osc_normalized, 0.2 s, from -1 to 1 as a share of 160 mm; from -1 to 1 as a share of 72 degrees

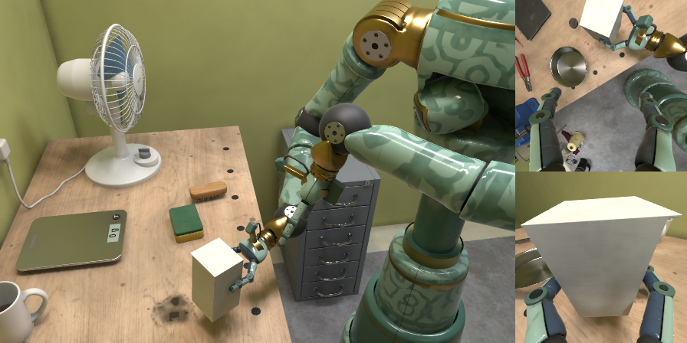R 395 -262 118, 96 -21 -16, -20 -98 7, 56, tips 0 -34 96, 0 33 97. L 355 -142 268, 25 -23 -94, -96 -15 -22, 80, tips 0 46 97, 0 -45 98. Camera 788 104 717, -66 -48 -57, -59 81 0

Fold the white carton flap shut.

[0.071, -0.286, 0.012, 0.017, 0.007, -0.064, 0.01, 0.000, 0.000, 0.000, 0.000, 0.000, 0.000, -0.022, 0.049, 0.049, 0.000, 0.000, 0.000, -1.00, 0.000, 0.000, 0.000, 0.000, 0.000, 0.000]
